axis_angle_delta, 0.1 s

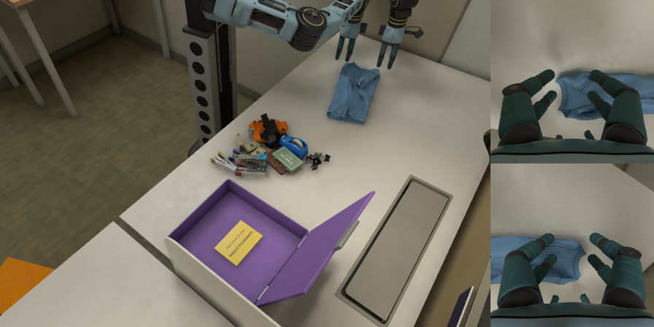R 376 160 827, -5 7 -100, -22 97 8, 50, tips 19 -33 131, 19 33 131, -19 33 131, -19 -33 131. L 527 186 826, 4 -1 -100, 12 -99 2, 49, tips 19 33 131, 19 -33 131, -19 -33 131, -19 33 131. Base. Camera 611 -1036 1563, -31 56 -77, 88 48 0

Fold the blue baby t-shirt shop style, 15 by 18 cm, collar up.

right position: 0.3 1.4 -0.5; rotation: 0.10 0.04 -0.99 3.7; gripper: 5.0; thumb: 0.0 0.0 0.0; index: 0.0 0.0 0.0; middle: 0.0 0.0 0.0; ring: 0.0 0.0 0.0
left position: 0.1 0.9 -0.4; rotation: 0.21 0.03 -0.98 5.1; gripper: 5.0; thumb: 0.0 0.0 0.0; index: 0.0 -0.1 0.0; middle: 0.0 0.0 0.0; ring: 0.0 0.0 0.0
base: 0.0 0.0 0.0
